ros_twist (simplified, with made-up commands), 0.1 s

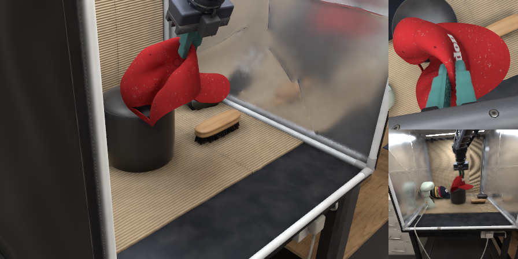R 987 -450 282, 42 -9 -91, -21 -98 0, 8. Camera 330 179 646, 61 -60 -51, -70 -72 2

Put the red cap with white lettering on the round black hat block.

twist: {linear: {x: 0.190, y: -0.050, z: -0.034}, angular: {x: 0.02, y: -0.03, z: -0.06}}
gripper: {position: 0.005}
